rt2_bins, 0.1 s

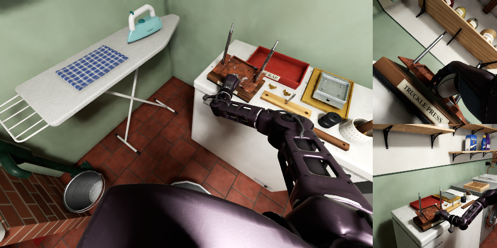R 679 -53 62, 78 -19 -60, 59 -10 80, 0, tips 15 36 103, 18 51 106, 2 46 106, -11 45 103, -24 43 92. Base. Head 15 60. Camera 115 16 553, 47 13 -87, 27 -96 0

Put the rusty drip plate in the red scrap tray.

0 128 128 129 128 128 128 255 128 128 128 128 128 128 128 128 128 128 128 128 128 128 128 128 128 128 128 128
